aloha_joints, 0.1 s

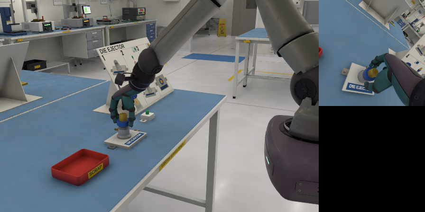R joints 41 41 28 102 -84 18 77, 584 -184 67, -1 1 -100, 90 -43 -1, 48, tips 15 15 124, 23 79 126, 6 78 125, -10 40 66, -21 39 60. Torso joints 652. Base. Camera 232 711 444, 24 -92 -32, -97 -25 -1
[0.722, 0.724, 0.494, 1.773, -1.460, 0.320, 1.346, 0.50, 0.015, 0.015, 0.124, 0.023, 0.079, 0.126, 0.006, 0.078, 0.125, -0.010, 0.040, 0.066, -0.021, 0.039, 0.060, 0.652, 0.000, 0.000, 0.000]

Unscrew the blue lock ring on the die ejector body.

[0.505, 0.738, 0.394, 1.704, -1.365, 0.690, 1.827, 0.51, 0.015, 0.015, 0.124, 0.023, 0.079, 0.126, 0.006, 0.078, 0.125, -0.010, 0.040, 0.065, -0.021, 0.039, 0.059, 0.651, 0.000, 0.000, 0.000]
